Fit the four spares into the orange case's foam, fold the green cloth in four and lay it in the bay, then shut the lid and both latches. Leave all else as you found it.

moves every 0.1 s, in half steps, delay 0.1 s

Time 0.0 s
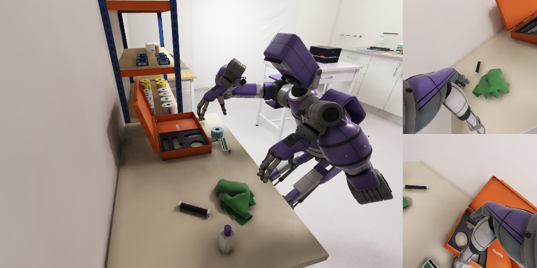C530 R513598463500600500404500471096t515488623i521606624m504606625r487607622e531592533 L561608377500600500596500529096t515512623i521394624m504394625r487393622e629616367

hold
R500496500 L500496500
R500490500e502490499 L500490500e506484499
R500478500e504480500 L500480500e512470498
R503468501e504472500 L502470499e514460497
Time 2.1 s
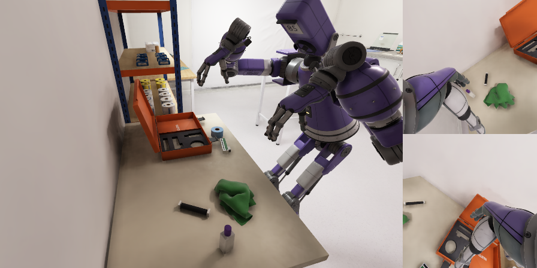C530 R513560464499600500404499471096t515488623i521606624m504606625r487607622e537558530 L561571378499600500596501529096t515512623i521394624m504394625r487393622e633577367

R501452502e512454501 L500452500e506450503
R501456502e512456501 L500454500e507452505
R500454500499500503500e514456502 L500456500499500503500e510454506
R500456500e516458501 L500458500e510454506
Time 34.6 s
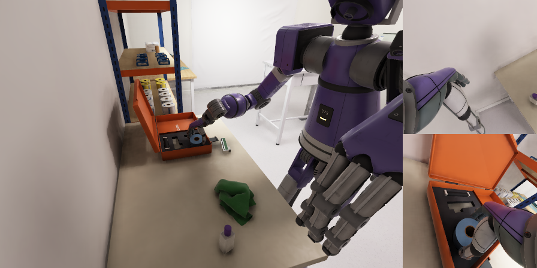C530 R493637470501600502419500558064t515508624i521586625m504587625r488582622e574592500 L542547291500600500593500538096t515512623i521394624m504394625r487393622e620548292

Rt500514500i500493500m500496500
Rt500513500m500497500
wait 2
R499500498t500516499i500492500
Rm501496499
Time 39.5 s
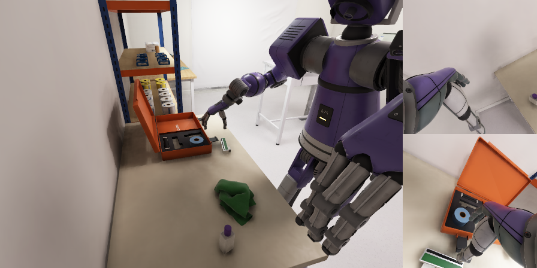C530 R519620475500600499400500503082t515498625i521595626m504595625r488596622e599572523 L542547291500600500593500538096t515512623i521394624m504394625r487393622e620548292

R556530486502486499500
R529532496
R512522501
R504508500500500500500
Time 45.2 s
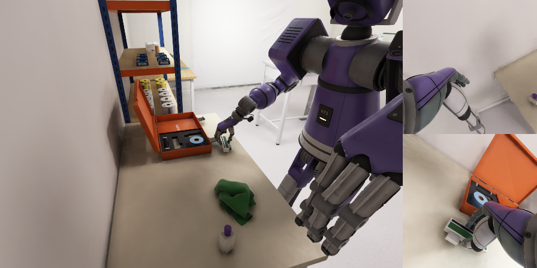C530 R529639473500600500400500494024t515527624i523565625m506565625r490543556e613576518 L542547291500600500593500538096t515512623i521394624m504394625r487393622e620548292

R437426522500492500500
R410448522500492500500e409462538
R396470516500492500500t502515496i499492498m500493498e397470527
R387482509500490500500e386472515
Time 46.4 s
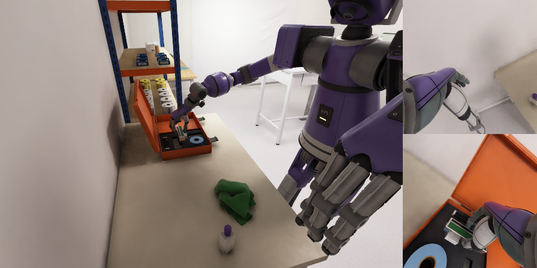C530 R470628476501600499403501476024t515526625i523565626m507565626r490543556e560566518 L542547291500600500593500538096t515512623i521394624m504394625r487393622e620548292

R478540489501498502500
R495524494t501511497
hold
Rt501512497
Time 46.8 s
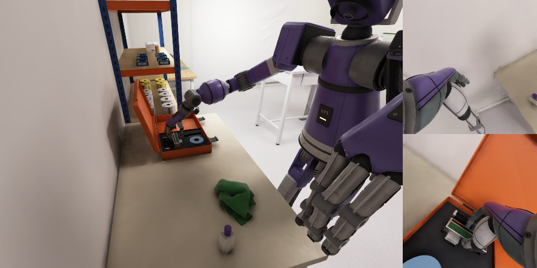C530 R465635474501600500403501475024t515526624i524565625m506565625r490543556e556573511 L542547291500600500593500538096t515512623i521394624m504394625r487393622e620548292

Rt501514497
Rt501515496i499493498m500494497
hold
hold
hold
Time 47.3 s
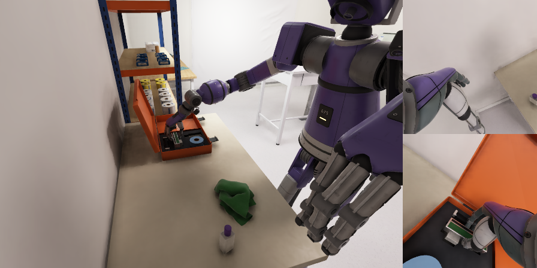C530 R465635474501600500403500475023t515527624i524565625m506565625r490543556e556573511 L542547291500600500593500538096t515512623i521394624m504394625r487393622e620548292

Rt501515496m500493498
hold
hold
R500504500498500496500
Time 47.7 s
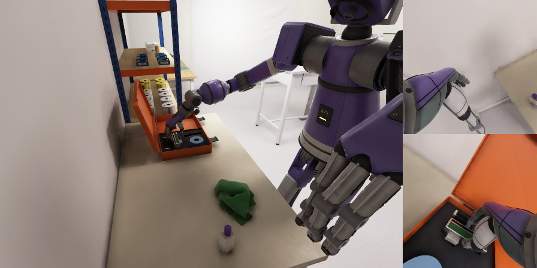C530 R465635474501600500403500475023t515527624i524565625m507565625r490543556e556573511 L542547291500600500593500538096t515512623i521394624m504394625r487393622e620548292

R499508498499500494500
R499510498499500494500
R500512500
R500508500t501514496
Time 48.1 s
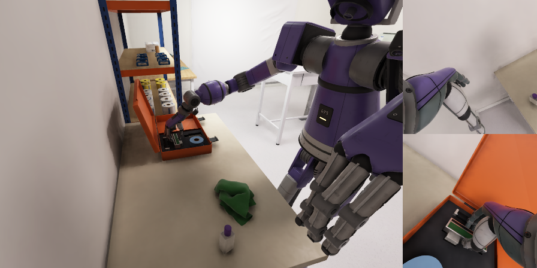C530 R465637474504600499403504475023t515527624i524565625m507565625r490543556e555573509 L542547291500600500593500538096t515512623i521394624m504394625r487393622e620548292

hold
hold
hold
R500504500
R500508500
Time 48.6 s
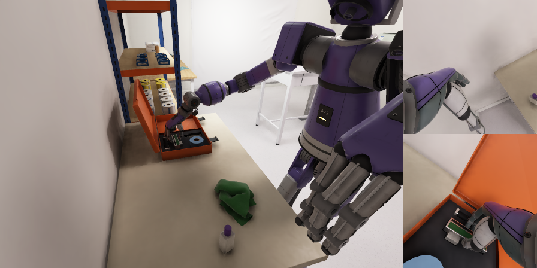C530 R465637474504600499403504475023t515527624i524565625m507565625r490543556e554574509 L542547291500600500593500538096t515512623i521394624m504394625r487393622e620548292

hold
Rt502515496m499493497
hold
hold
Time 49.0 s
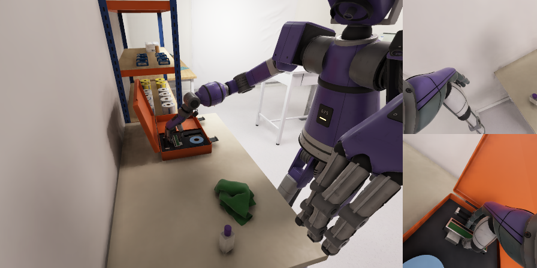C530 R465639474504600499403504475023t515527624i524565625m507565625r490543556e554574509 L542547291500600500593500538096t515512623i521394624m504394625r487393622e620548292

R500500500t501508498i499496499m500497499
Rt499500500i500499500m501500500
Rt500499500i500501500m500501500
Rt500499500i500502500m500502500
Rt500499500i500503500m500503500
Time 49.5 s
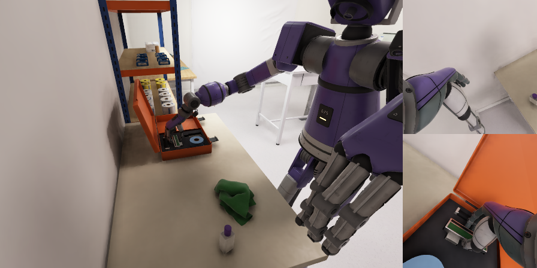C530 R465639474504600499403504475026t515525625i524565625m507565625r490543556e554574508 L542547291500600500593500538096t515512623i521394624m504394625r487393622e620548292

Rt500498500i500503500m500503500
Rt500495500i500506500m500506500r500499504
Rt500496500r500499505
Rt500498500i500504500r500499505
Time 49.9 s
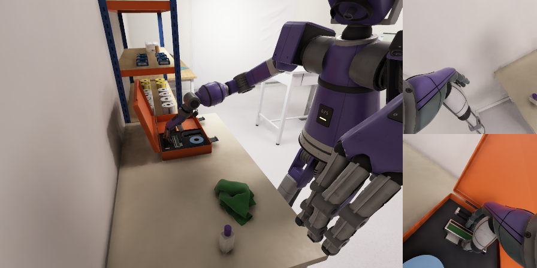C530 R465639474504600499403504475031t515523625i524568625m507569625r490543556e554574508 L542547291500600500593500538096t515512623i521394624m504394625r487393622e620548292

Rr500499505
Rm499501500r500499505
Rm499501500
hold
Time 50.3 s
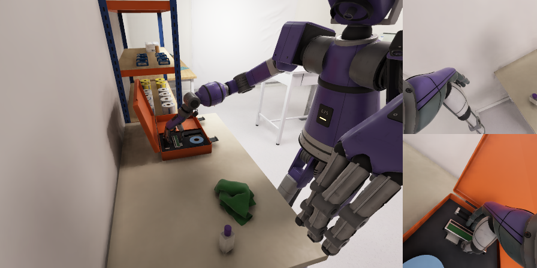C530 R465639474504600499403504475038t515520624i524573625m507573625r490541564e554574509 L542547291500600500593500538096t515512623i521394624m504394625r487393622e620548292

Rr500500501
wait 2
R503472492497498499500t500495500i500505500m501506500
R508444480492498497500t500489500i500511500m501512500
R515436456484496495500t500487500i500513500m500513500
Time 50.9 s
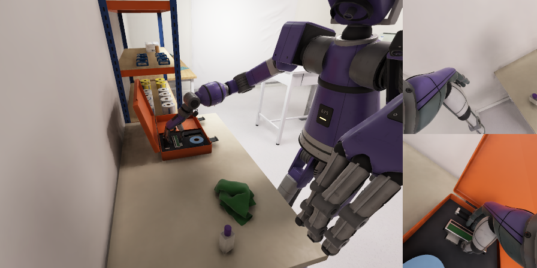C530 R466637473504600498403504474040t515519625i524574626m506575625r490540566e554574509 L542547291500600500593500538096t515512623i521394624m504394625r487393622e620548292

R524452429477494490500
R529472408473494487500
R531492400470494486500m500501500
R535504398471492488500
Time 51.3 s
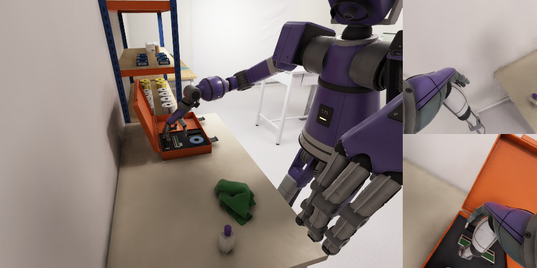C530 R470626460510598484405505471065t515507625i524587626m506587625r490540566e554572510 L542547291500600500593500538096t515512623i521394624m504394625r487393622e620548292

R534504397471492488500
R534502397471494488500
R532504397468494487500
R534506397468494487500
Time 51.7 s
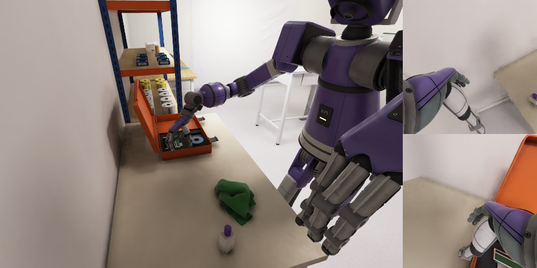C530 R477627441519593468407507465066t515506624i524587626m506587625r490540566e554579504 L542547291500600500593500538096t515512623i521394624m504394625r487393622e620548292

R533504399471492488500
R535504398471492488500
R533504399471494488500
R532506397471494488500
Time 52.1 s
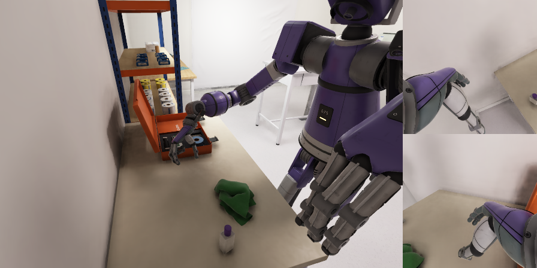C530 R485627416530580448410507458066t515506624i524587626m506587625r490540566e554586494 L542547291500600500593500538096t515512623i521394624m504394625r487393622e620548292

R532506397471494488500
R533506399471494488500
R534504397469494489500
R536506396469494489500
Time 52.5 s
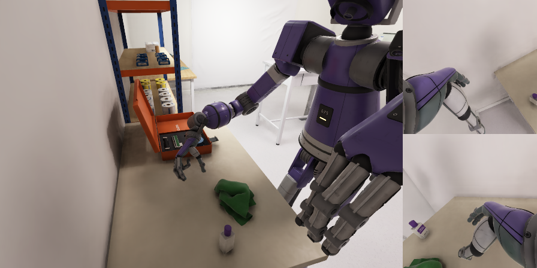C530 R492628394540565435412506453066t515506624i524587626m506587625r490540566e555593482 L542547291500600500593500538096t515512623i521394624m504394625r487393622e620548292

R534506397471494488500
R533506399474494489500
R534508397472494490500
R534514401474494489500
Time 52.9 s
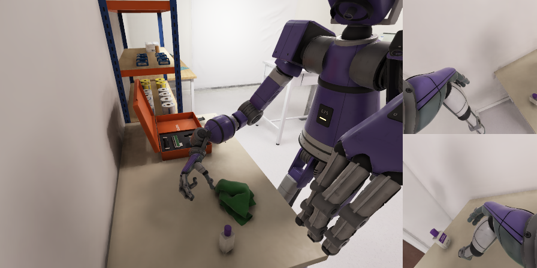C530 R500628372548546425415503447066t515506624i524587626m506587625r490540566e557598465 L542547291500600500593500538096t515512623i521394624m504394625r487393622e620548292

R534520405477496491500
R527522432487498496500
R520524456
R509516482
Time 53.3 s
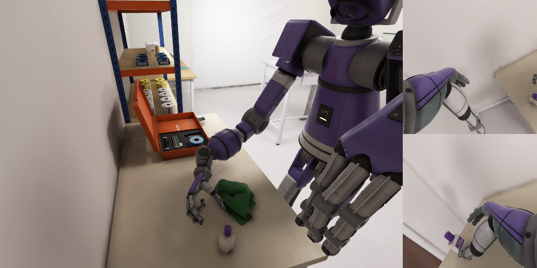C530 R507631353553531421417500444066t515506624i524587626m506587625r490540566e559599448 L542547291500600500593500538096t515512623i521394624m504394625r487393622e620548292

R503506494
hold
hold
hold
Rt500498500i499503500m500501500r500499501
